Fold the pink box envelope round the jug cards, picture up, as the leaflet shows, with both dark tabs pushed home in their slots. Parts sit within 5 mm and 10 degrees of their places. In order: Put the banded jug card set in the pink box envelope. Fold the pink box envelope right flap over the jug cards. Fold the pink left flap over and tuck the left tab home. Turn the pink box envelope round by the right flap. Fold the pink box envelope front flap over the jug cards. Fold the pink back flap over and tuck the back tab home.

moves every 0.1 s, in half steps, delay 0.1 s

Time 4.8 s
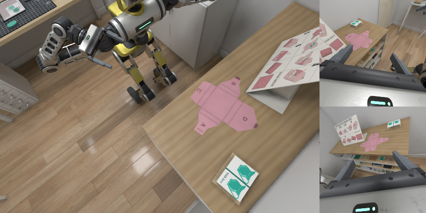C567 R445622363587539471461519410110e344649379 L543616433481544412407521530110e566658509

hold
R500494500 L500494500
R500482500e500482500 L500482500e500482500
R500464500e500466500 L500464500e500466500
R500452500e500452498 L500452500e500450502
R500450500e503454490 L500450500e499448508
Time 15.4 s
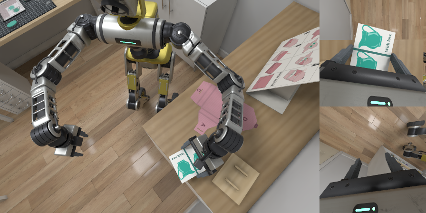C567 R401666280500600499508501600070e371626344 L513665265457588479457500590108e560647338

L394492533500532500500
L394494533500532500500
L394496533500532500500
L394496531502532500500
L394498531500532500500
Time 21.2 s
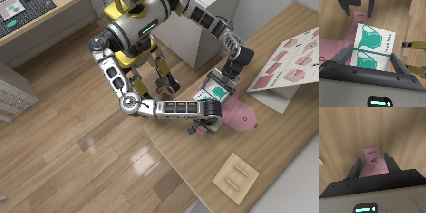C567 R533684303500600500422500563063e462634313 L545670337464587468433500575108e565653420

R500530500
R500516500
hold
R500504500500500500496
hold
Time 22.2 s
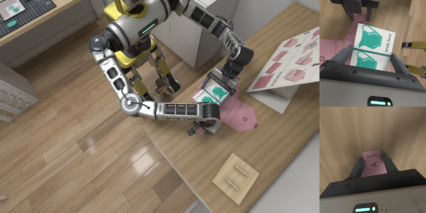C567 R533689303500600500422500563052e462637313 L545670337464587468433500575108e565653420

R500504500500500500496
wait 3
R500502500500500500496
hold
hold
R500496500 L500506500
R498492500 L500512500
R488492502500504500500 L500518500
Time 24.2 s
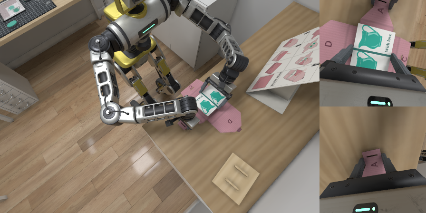C567 R513688309500600500434500575050e442640305 L545680337464587468433500575108e564657422

hold
hold
L500510500500500500490
L500520502
L500526502
L500524500
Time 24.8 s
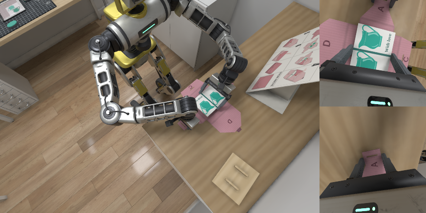C567 R513689309500600500433500575050e442640305 L545683337464587468433500575107e563658423

L498520500
L500516500
L500508500
L500504500500500500510
hold
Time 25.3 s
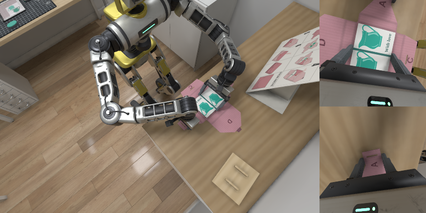C567 R513689309500600500433500575050e442640305 L545687337464587468433500575109e563660424

L500500500
hold
L500496500
L500488500
L500478500
L504470503
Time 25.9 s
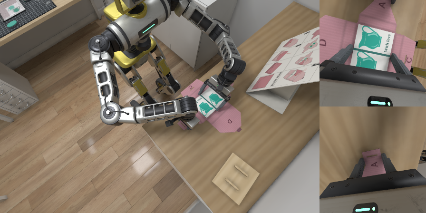C567 R513689309500600500433500575050e442640305 L545686337464587468433500575110e563660424

L507466505
L514468512502490502500
L520472517505476505500
L523480522509456507500
L525484522513440510500
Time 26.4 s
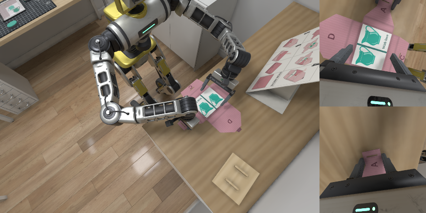C567 R513689309500600500433500575050e442640305 L548677340466587465425497566110e565657425

L527488524514432512500e508510529
L527490524514432512491
L527492524512432512500
L529494525512430512483
L529496525514430512500
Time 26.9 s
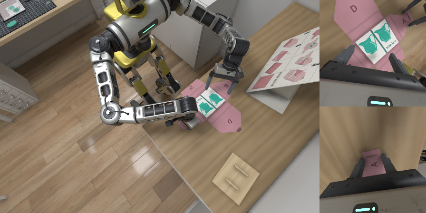C567 R513689309500600500433500575050e442640305 L555674346480589459402483510092e568658432

L529496525514430512491
L529496525514430512500
L528498527512432512491
L529500525512432512500e498504502
L527502524514430514490e502494502
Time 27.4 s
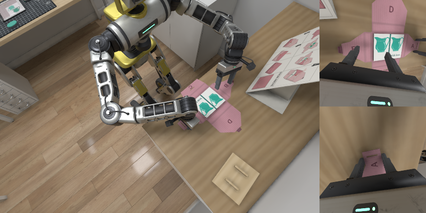C567 R513689309500600500433500575050e442640305 L563674353496593463418475448074e569657436

L527502524514430514500e513474510
L528504527514430512491e520460515
L528504527514432512500e518460513
L529504525514432512490e513466508
L529506525514430512500e511468506
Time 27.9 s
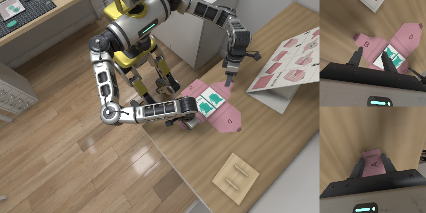C567 R513689309500600500433500575050e442640305 L570674360505597476469478407045e572651439

L527506524512430512491e509470505
L528508527512430512500e509468505
L527510524514430512500e508470503
L527514524514432512500e506472499
L525516522512434512500e504480501
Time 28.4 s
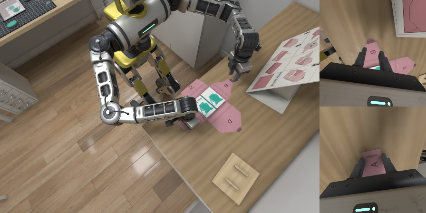C567 R513689309500600500433500575050e442640305 L577676366505600492533491406036e575643440

L518518517511444510500e501492496
L509518509509458507500e499500494
L504512503506476503500
hold
hold
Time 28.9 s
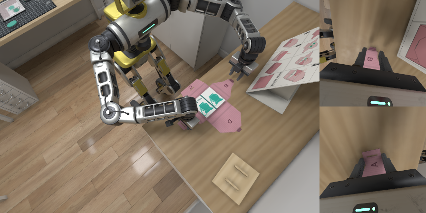C567 R513689309500600500433500575050e442640305 L581680369500600500567500425036e575641439

hold
R500502500500500500505 L500514500500500500497
L500528500
L500536500
L502532500
L500528500
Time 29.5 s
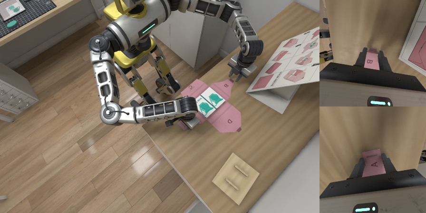C567 R513689309500600500433500575050e442640305 L581685369500600501567500426033e575643440

L500522500500500500497
hold
L500504498500500500495
hold
R500502500500500500510 L500504500500500500495
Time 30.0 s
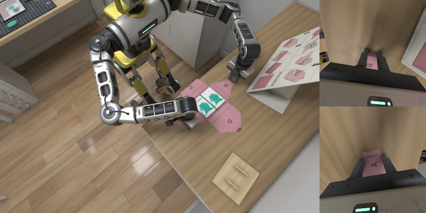C567 R513689309500600500433500575050e442640305 L581689369500600500567500426026e574644440

R500502500500500500507
hold
hold
hold
L500502498505500493500
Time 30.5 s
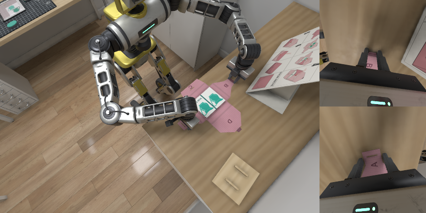C567 R513689309500600500433500575057e442640305 L581689369500600500567500426025e574644440

L500500498512500486500
L500498498520500477500
R500504498 L500496500524500473500e496466457
L500496500527500470500e495454453
L500496500529500470500e490450446
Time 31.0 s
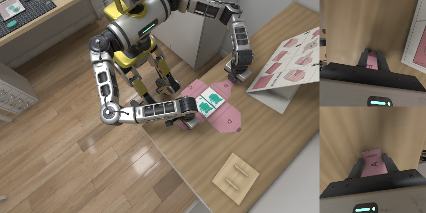C567 R513689309500600500433500575057e442640305 L581688369517597516567500426025e574641434

L498496498529502470500e484454443
L498496498527502470500e480460444
L498496498527500470500e474462442
R500504498500500500495e500500500 L498496498527500470505e469464439
L498496498527500470500e463470438
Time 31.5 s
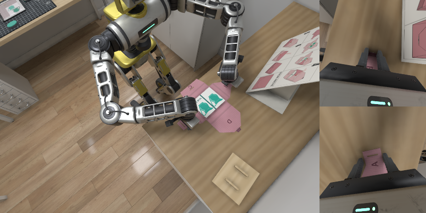C567 R513689309500600500433500575055e442640305 L581687369543581539566500425025e569629419

R500504500500500500495 L498496498524500473500e461476439
L498496498517500482500
hold
hold
R500504500500500500495 L500502500
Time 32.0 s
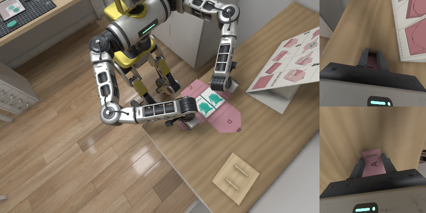C567 R513689309500600500434500575050e442640305 L580686369556566550566500425025e561624408

hold
L500502500
L500504500
hold
hold
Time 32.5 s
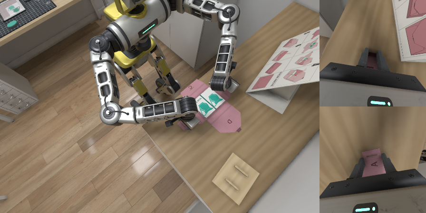C567 R513689309500600500434500575050e442640305 L580687369556567549566500425025e561625408

L500502500500500500513
Le498490500
L500500500
hold
R500502500 L502498498500502502500
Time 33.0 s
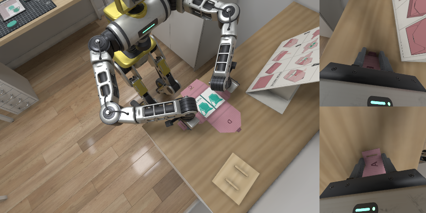C567 R513689309500600500434500575050e442640305 L580687369556567549566500425038e561623408

R500496500495500505500 L504492501499516506500e506474511
R500488500488500514500 L507484505500532510500
R504474503476500527500 L509482507502546516500
R507464505468500536500e575452524 L509484507501556520496
R509458507463500541500e590440536 L511484508501560522500
